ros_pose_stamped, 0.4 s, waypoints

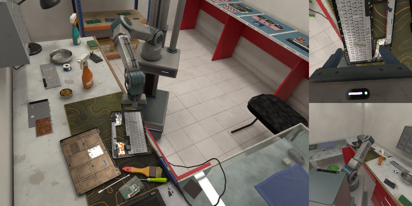R 694 16 851, 5 0 -100, 32 -95 1, 95. Base. Camera 1351 144 1615, -71 -3 -71, -16 98 12
pose: {position: {x: 0.6940, y: 0.0159, z: 0.8515}, orientation: {x: 0.987, y: 0.160, z: 0.023, w: 0.002}}
gripper: {position: 0.0955}
base: {forward: 0.0000, left: 0.0000, turn_left: 0.000}

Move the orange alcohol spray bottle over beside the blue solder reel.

pose: {position: {x: 0.6215, y: -0.0366, z: 0.9115}, orientation: {x: 0.992, y: 0.111, z: 0.066, w: 0.007}}
gripper: {position: 0.0874}
